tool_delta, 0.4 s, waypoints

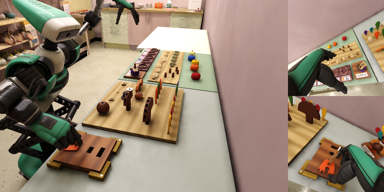R -244 451 447, 8 96 25, 96 0 -29, 40, tips 15 9 124, 15 84 126, 6 44 72, -10 41 62, -22 39 58. L -97 190 1151, 0 100 0, -100 0 -2, 96, tips 15 12 123, 21 -106 124, 4 -106 125, -13 -107 122, -28 -104 102. Base. Camera 502, 1 52 86, 100 -2 0

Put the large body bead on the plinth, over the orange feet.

R528500400500500500498t500500500i500499500m500499502r500500504l500500502 L500500500 B500500500
